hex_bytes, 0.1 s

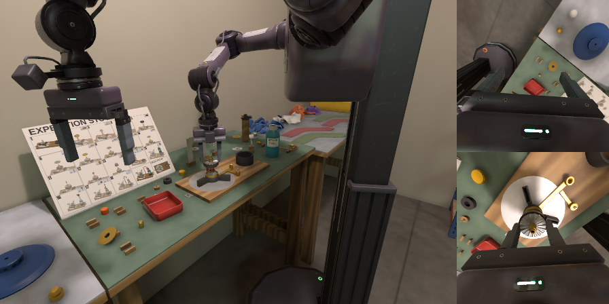R -77 333 789, 0 100 0, 99 0 14, 50. L -241 153 395, 0 100 0, -98 0 20, 110. Base. Camera 434, -1 36 93, 100 4 0

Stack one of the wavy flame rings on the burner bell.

800800800800800800722800800800800800800000800800800
